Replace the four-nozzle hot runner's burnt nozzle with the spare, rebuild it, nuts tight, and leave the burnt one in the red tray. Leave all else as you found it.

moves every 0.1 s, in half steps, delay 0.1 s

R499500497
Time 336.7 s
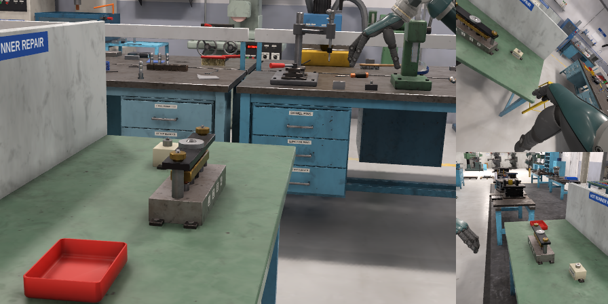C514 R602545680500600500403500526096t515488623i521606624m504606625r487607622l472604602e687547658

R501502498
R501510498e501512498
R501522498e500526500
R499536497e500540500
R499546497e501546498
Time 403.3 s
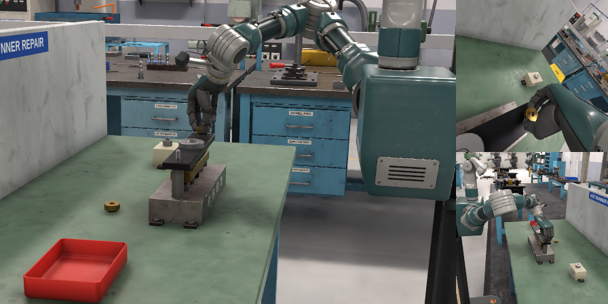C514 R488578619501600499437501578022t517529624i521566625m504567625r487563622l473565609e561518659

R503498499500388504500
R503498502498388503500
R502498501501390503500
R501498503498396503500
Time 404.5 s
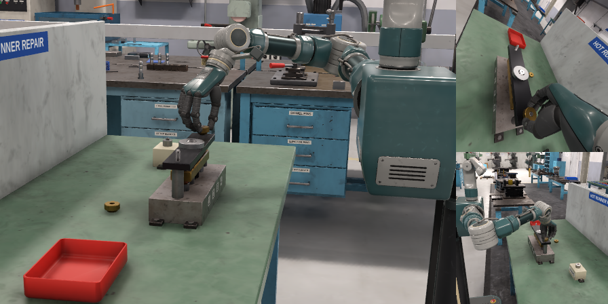C514 R489575620501600500429500430018t517532623i521565625m504566624r487563622l473565609e579539668

R497466498t500516495i500490498m500496499r500498500l500498500
Rt502507498i500495499m500497500r500500499l500500501
Rt500485506i500506503m500502502r500501500l500501500
Ri500506502m500501502r500501500l500501500
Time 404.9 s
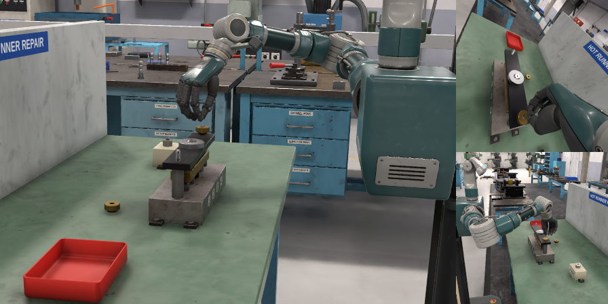C514 R488571620500600500429500430001t516544620i521558624m504562624r487563621l472565610e578538668

hold
hold
hold
R502498497500524500500t500498500i500502500m500502500r500502500l500502500
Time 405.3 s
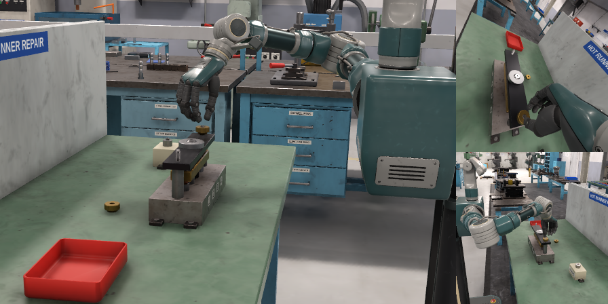C514 R488571620500600500428500430017t515531625i521562625m504563625r487563622l472565609e578538668

R502498497500550500500t500492500i500508500m500507500r500508500l500507500
R504498498500576500500t500490500i500510500m500510500r500510500l500510500
R504498498501592498500i500508500
R502498497501602498500
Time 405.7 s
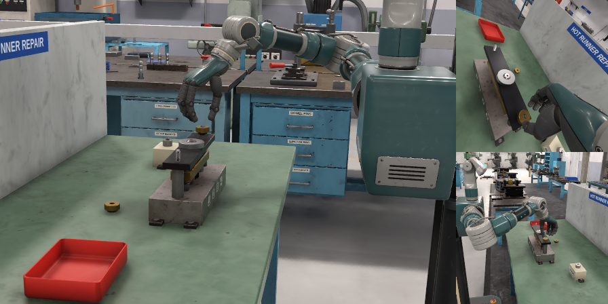C514 R489571620500600500405500470035t515522625i521572625m504572625r487573622l472575609e581539668

R500496496501604498500e474466493
R499498497501608498500
R499498497501612498500
R499500497501616498500e416430468
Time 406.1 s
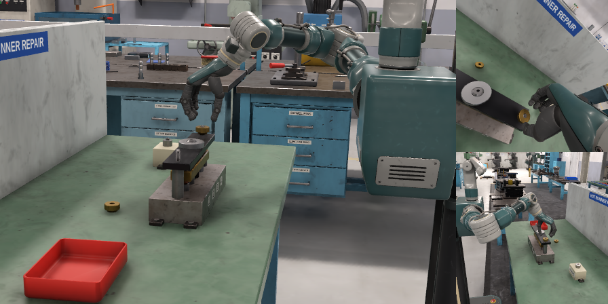C514 R489571620500600499409501542037t515521625i521573625m504573626r487574622l472576609e572530666

R501500498501618498500
R503498499501618498500e407432449
R503498499501616498500e410440441
R503498499502616497500e420438435
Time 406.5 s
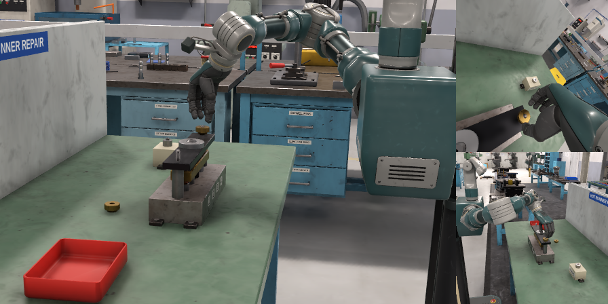C514 R488570620499600499467500594037t515521625i521573625m504573626r487574622l472576609e554517656

R501500498500618496500e430436430
R501498498499614497500e443450436
R501496498501608498500e456458442
R503498499501588498500
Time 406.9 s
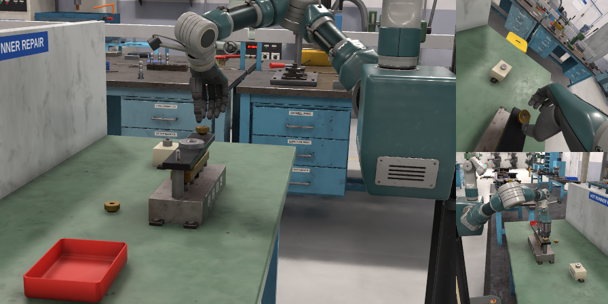C514 R488570620500600499542500591037t515521625i521573625m504573626r487574622l472576609e543506643

R503496499500564500500e479488477
R503498499500538500500
hold
hold
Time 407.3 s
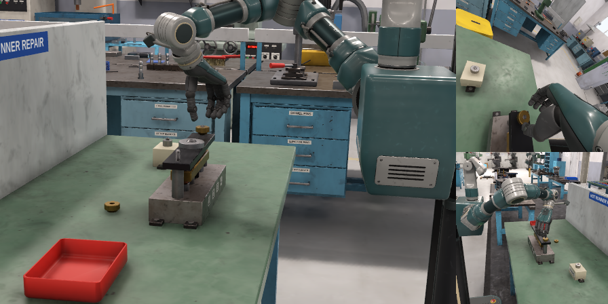C514 R488570620500600500569500573037t515521625i521573625m504573626r487574622l472576609e540504640

hold
R502500497500500500500
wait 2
R501500498
R499508497
R498520496t500504500i500498500m500497500r500497500l500497500
R498534496t500507500i500492500m500491500r500492500l500492500
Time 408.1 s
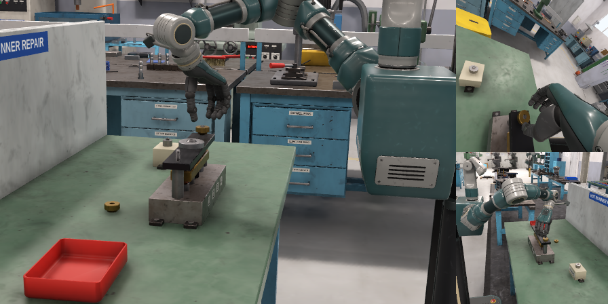C514 R488571620500600500569500573037t515521625i521573625m504573626r487574622l472576609e539505640

R499540497i500490500m500495500r500495500l500493500
R502528497t500505500i500495500m500494500r500495500l500495500
Rt500501500i500500499m500498500r500494500l500495500
R502500497t501509498i500496499m500496499
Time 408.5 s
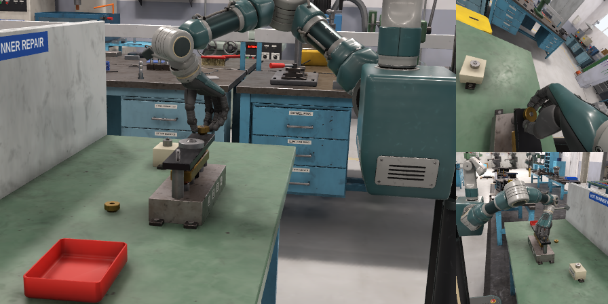C514 R488577620500600500569500573026t515526625i521567626m504567626r487566622l472568609e537508641

Rt501517495i500492498m500495498
Rt502522493i499489497m500493497
R503500499500494500500t501520493
R504500498500458500500t501520494i499488497m500492497r500499500l500498500
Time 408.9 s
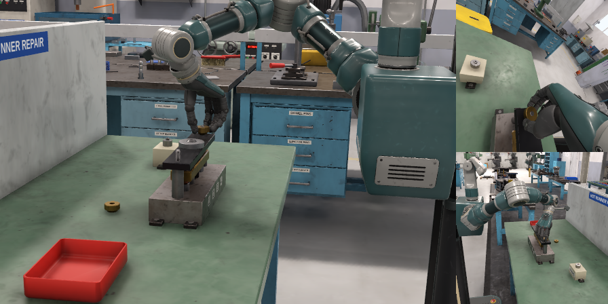C514 R488578620500600500568500574023t516529624i521566625m504567626r487562622l472564609e538508641

R502498497499418502500t500514496i500492498m500494498e530496519
R503498495499392502500t500516495i500491498m501493498
R503500495499386502500t500518494i500489497e557504541
R503500495500386500500t500521494m501492498
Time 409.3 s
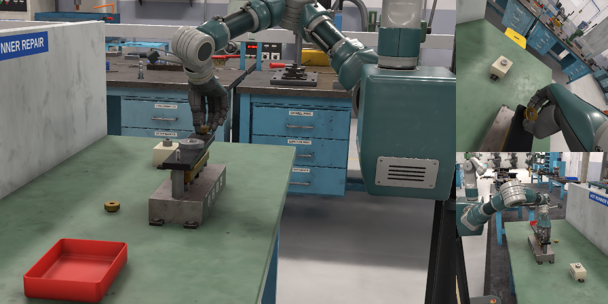C514 R488578620500600499510501600023t516528624i521566625m504567626r487561622l472562609e545507646

R503500495499388502500t500521493i499489497
R503500495499388502500m500492497e583570574
R503500495499388502500e589600580
R504500498499386502500
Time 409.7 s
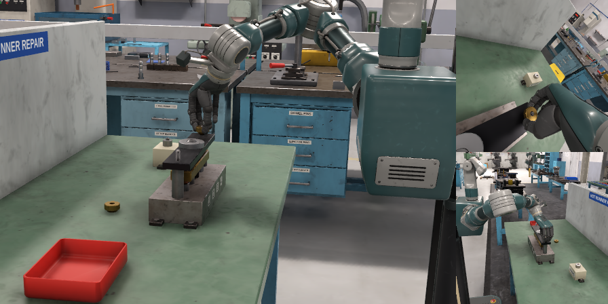C514 R488578619501600500438501578023t516529624i521566625m504567626r487561622l472562609e561519659

R504498498498388503500
R504498498498390503500
R503498499498392503500e578568523
R501498498499396502500
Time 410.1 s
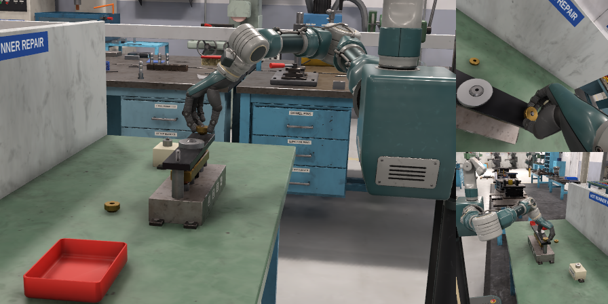C514 R489578619501600500401501513023t516529624i521566625m504567626r487561622l472562609e578535667

R500498500498400503500t499520494
R500498500498402503500
R499498502498402503500
R499494502499416502500
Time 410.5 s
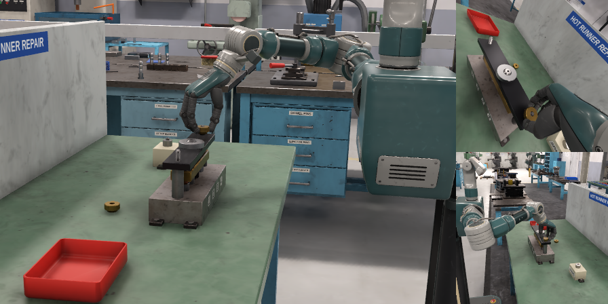C514 R489578619500600500415501447023t515528624i521566625m504566625r487561622l472562609e581540668

R498490499499452502500e484504499
R498480499e493506500
R498462499
R497452498
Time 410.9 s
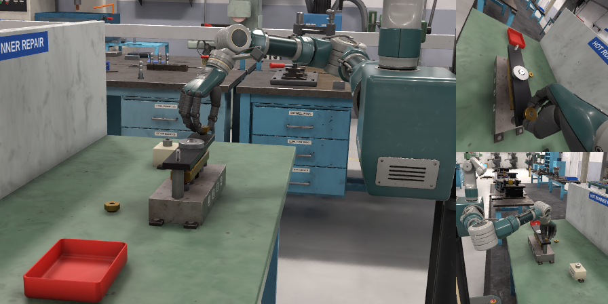C514 R489576619500600500428500430022t516529624i521565625m504566625r487561622l472562609e579540668

R498462499t498521493i499488497m501492497r500499500
R501488498498500499500t500488504i501506503m500502502r500503500l500503500
Rr500503500
R502500497t501487504
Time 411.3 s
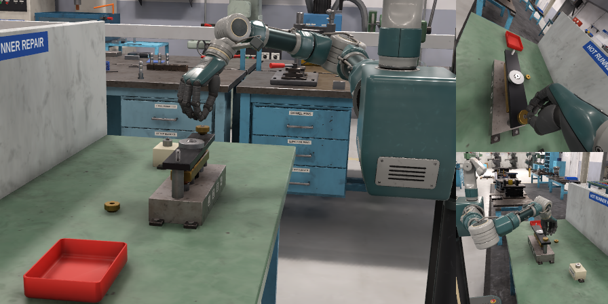C514 R489571620500600499428499430011t514535623i521561625m504561625r487563622l472564609e578539668

Ri500501500
hold
hold
R501498498500518500500t500496500i500504500m500504500r500504500l500504500
R501498498500540500500t500490500i500510500m500510500r500509500l500510500
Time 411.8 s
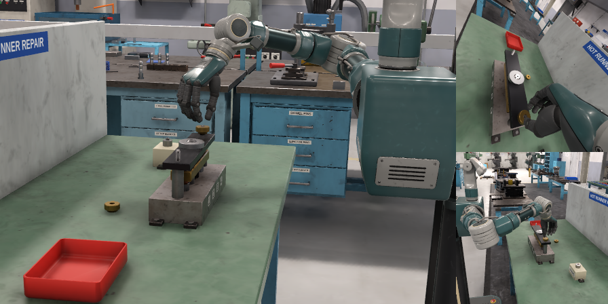C514 R489571619500600499428500431016t515531624i521562625m504562625r487564622l472565609e579539668

R504498498500568500500t500490500i500510500m500510500r500509500l500510500
R504500498501588498500r500506500
R502500497501600498500
R499498497499604497500e480470494
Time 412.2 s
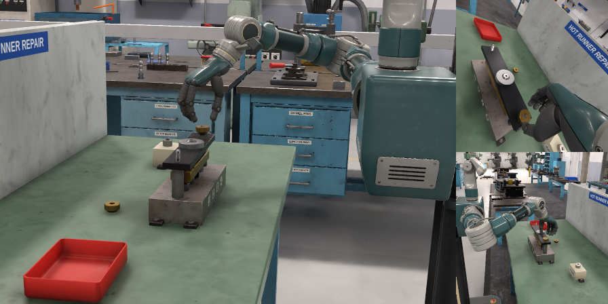C514 R489571620500600500404500474037t515521624i521573625m504573625r487573622l472576609e581539668

R499498497499604497500
R499498497501604498500
R499500497501606498500
R501500498501606498500e417438467
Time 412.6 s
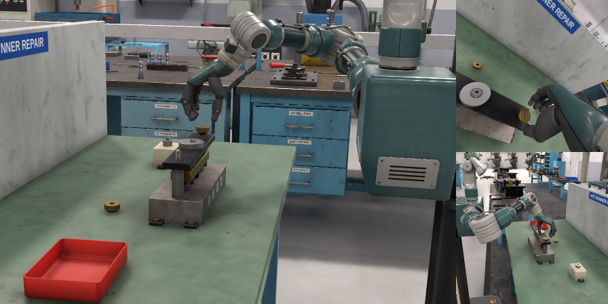C514 R489571620500600499410500543038t515520624i521573625m504573625r487574622l472576609e570529665

R500500500501606498500
R501500498501606498500e414444453
R501502498500606496500e421440445
R501500498500606496500e431438440
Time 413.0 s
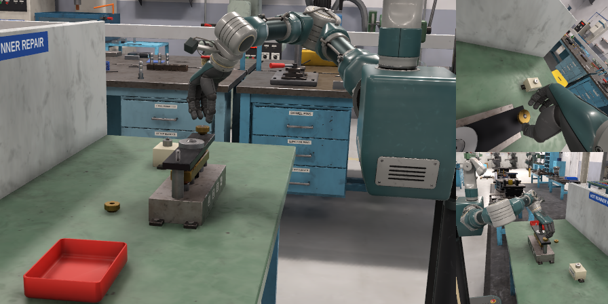C514 R488571620499600499461500592038t515520624i521573625m504573625r487574622l472576609e554517656

R501498498499606497500e441440437
R501498498501604498500e448456444
R503498499501598498500e458462450
R503498499501586498500
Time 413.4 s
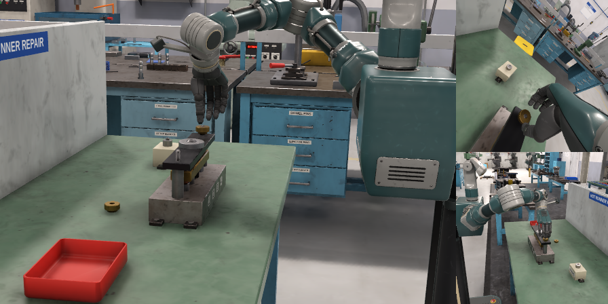C514 R488571620500600499532501595038t515520624i521573625m504573625r487574622l472576609e543507644

R500498500500566500500e477490476
R500500500500546500500e486492482
R501498498500524500500
hold
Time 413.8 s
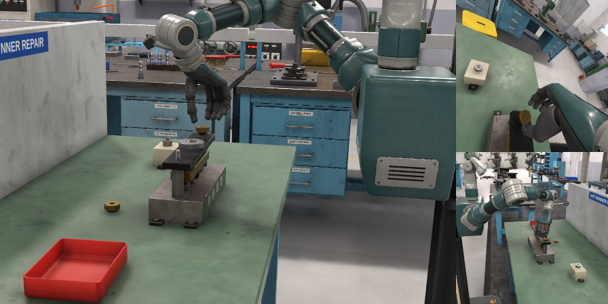C514 R488571621500600499568501573038t515520624i521573625m504573625r487574622l472576609e540505640

hold
hold
R501500498
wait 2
R502508497
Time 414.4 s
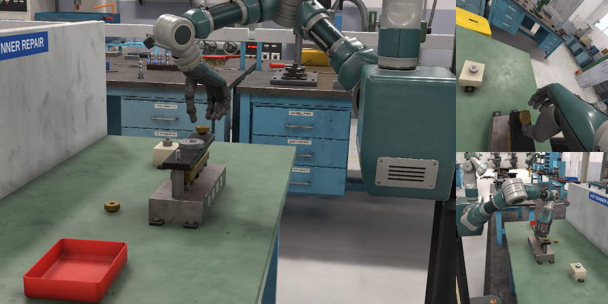C514 R488571620500600499569501573038t515520624i521573625m504573625r487574622l472576609e540505640

R500520496t500503500i500497500m500497500r500497500l500497500
R500534496t500509500i500492500m500492500r500491500l500492500
R502540497t500503500i500499500m500499500r500494500l501494500
R502530497t501509498i500496499m500498499r500495500l501494500
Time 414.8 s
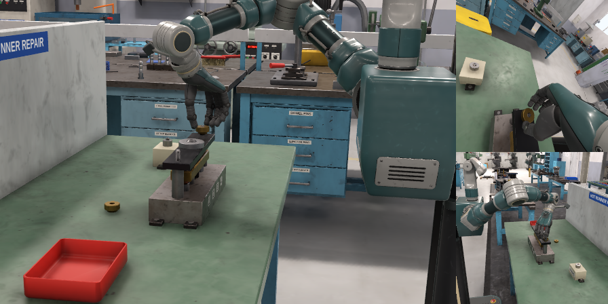C514 R488577620500600499569501573028t515525624i521568625m504568625r487567622l472570609e538507641

Rt500499500i500495500m500495500r500497500
Ri500496500m500495500r500497500l500497500
Rt500499500i500501500m500501500l500498500
Rt501510498i500498499m500501499r500499500
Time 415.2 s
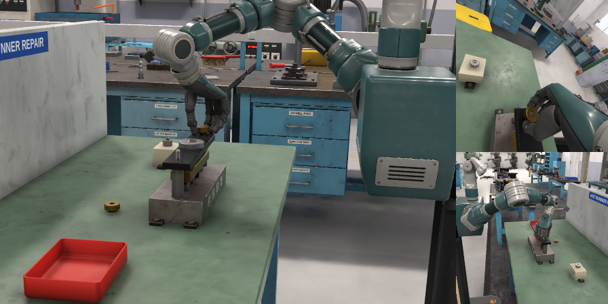C514 R488578620500600499569501573027t515524624i521566625m504566625r487564622l473566609e538508641

R502498497500492500500t502519495i499494498m500499499
R502498497500454500500t502521494i499490497m500495498e515494507
R504498498499410502500t501516495
R505498496501384503500t500517495i500489497
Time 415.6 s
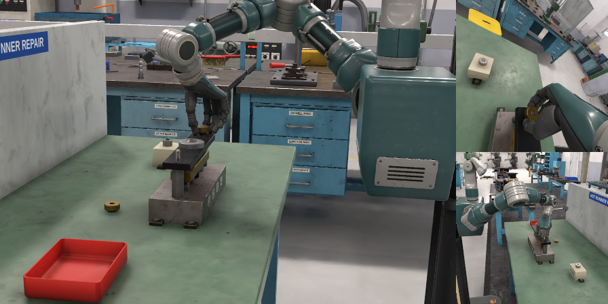C514 R488579620500600499545501589023t516528624i521567625m504567625r487563622l473565609e541507643

R505498496501380503500t500515496i500491498e562506544
R503498495502378501500t499517495i500490497
R503498495500378500500e583556574
R503498495499378502500t499519495i499488497m500494499r500498500l500498500e592596586
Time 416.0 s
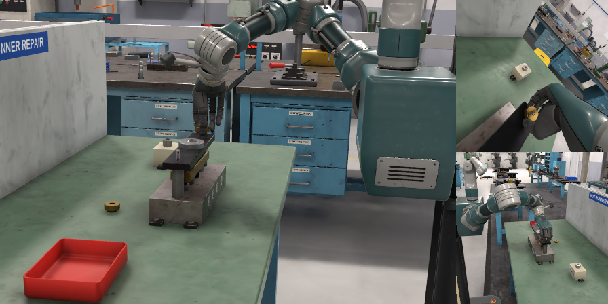C514 R488578619500600499464501593023t516529624i522567625m504567625r487563622l473565609e554512653

R504498498498380503500
R504498498500382504500
R504498498501384503500
R504498498501388503500
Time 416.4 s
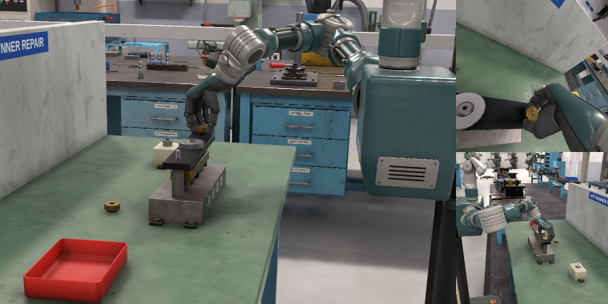C514 R489578619501600499408501539023t515529624i521566625m504567625r487561622l473563609e573530666

R503498499500394504500
R503498499498400503500
R502496501498402503500
R500496500498404503500
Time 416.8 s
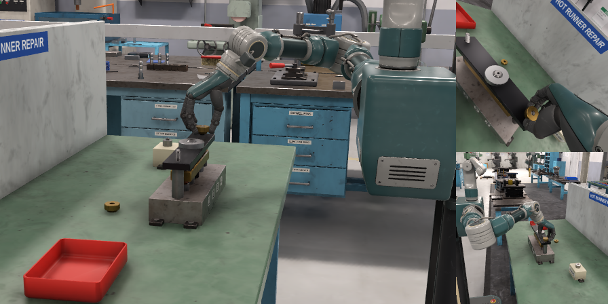C514 R489578619501600500405501470023t515529624i521566625m504567625r487561622l473563609e582540668

R500496500498402503500
R499498502499402502500e465504499
R499498502499396502500
R499498502499388502500
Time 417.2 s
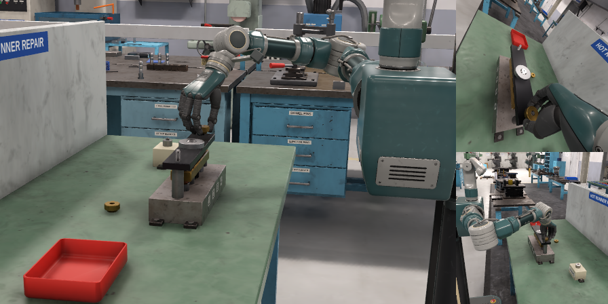C514 R490579620501600500445500416023t515529624i521566625m504567625r487561622l473563609e576540668

R498496499499380502500
R498498499499378502500
R498498499499378502500e395484467
R499498497499378502500e400478460
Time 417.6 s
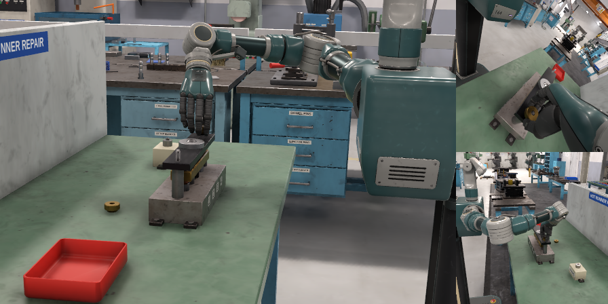C514 R489578620499600500524500403023t516529624i521566625m504567626r487561622l473563609e557537664

R499498497500378500500e406474455
R499498497500380500500
R499498494502382501500e431464452
R499498494502386501500e447430445
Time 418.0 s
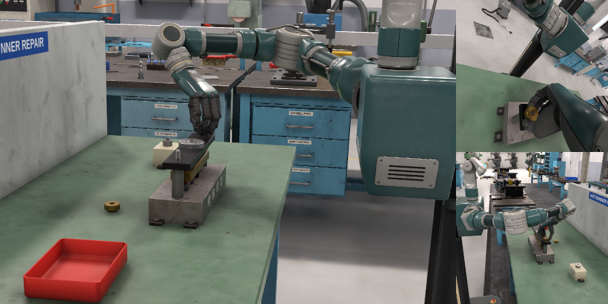C514 R489578621499600499588500452023t516529624i521566625m504567625r487561622l473563609e541532655

R500498496503406499500t499510497i500493498m500496498e464422449
R502498497501442498500t500501500i500499500m500499500
R502498497501476498500t500499500i500501500m500501500r500501500l500501500e492482486
R502498497500494500500t499499500i500502500m500502500r500502500l500502500
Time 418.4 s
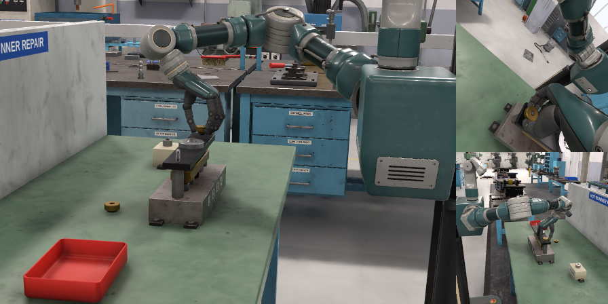C514 R488578620500600499600500495025t516527625i521567626m503567626r487562622l473563609e537522648

R502498497500520500500t499499500i500502500m500503500r500503500l500503500
R504500498500564500500t499498500i500503500m500503500r500503500l500503500e518506516
R503500499501602498500t499494500i500505500m500505500r500510500l500510500
R504498500501618498500r500510500l500510500
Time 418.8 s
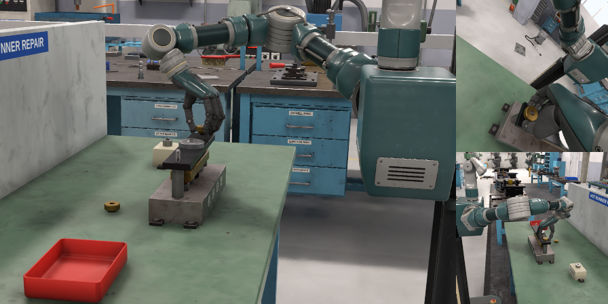C514 R489578620500600500591500459032t515524625i521571626m503571625r487567622l473569610e540522651

R504498498498622499500r500507500
R505498496498622499500t500499500e582544557
R503498495498622499500
R502498497500622500500
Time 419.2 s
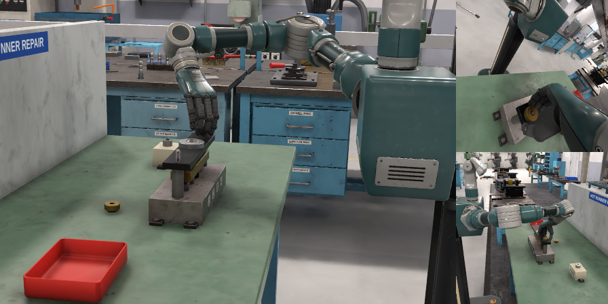C514 R489578620500600500531500405039t515520625i521574626m503574625r487574622l473576609e556529661

R503496495500620500500
R503496495500620500500e603528527
R502498494500616500500
R502498494499610502500
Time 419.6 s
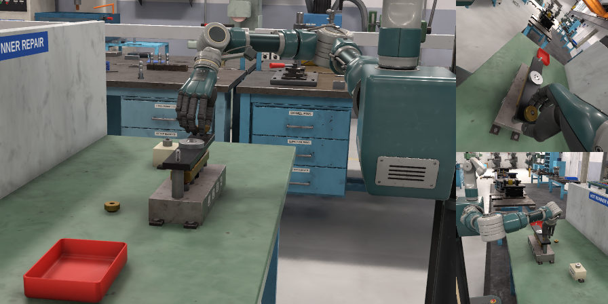C514 R489578620501600500451501413038t515520625i521574626m503574625r487574622l473576609e575535667

R502498494497604501500
R502498494498598499500
R500500493499596497500
R499500494501598498500
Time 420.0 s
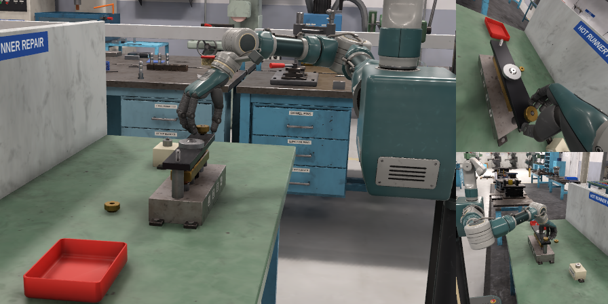C514 R489578619501600499407500464038t515520625i521574626m503574625r487574622l473576609e583538668

R499500497501600498500e479490499
R499498497501602498500
R499500497501608498500
R498498496501612498500
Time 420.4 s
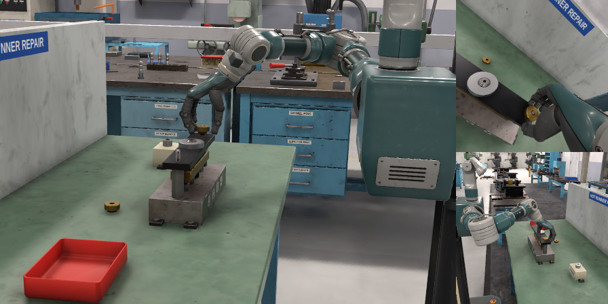C514 R489578619500600499406501534038t515520625i521574626m503574625r487574622l473576609e575533667

R498500499501618498500
R500500500501620498500e394434450
R500500500502622497500
R500498500500622496500e404452439
